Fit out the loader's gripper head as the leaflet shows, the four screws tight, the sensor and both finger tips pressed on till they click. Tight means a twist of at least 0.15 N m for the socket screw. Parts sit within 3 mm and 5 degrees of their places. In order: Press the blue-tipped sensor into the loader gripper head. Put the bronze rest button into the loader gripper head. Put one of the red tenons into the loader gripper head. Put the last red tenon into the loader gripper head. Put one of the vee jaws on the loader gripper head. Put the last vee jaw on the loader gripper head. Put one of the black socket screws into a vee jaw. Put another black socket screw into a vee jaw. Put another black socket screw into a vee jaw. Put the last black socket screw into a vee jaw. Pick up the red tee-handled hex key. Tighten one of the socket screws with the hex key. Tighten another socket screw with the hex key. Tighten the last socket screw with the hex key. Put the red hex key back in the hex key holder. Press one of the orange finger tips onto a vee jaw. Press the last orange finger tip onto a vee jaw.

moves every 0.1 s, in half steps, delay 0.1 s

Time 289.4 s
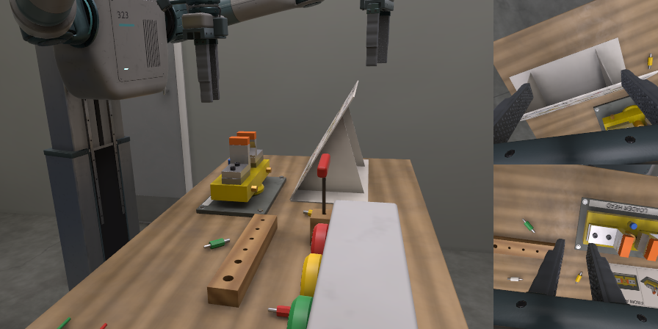C516 R480528478501600500529500596032e442460402 L583514520500600500453500411128e550458598

done
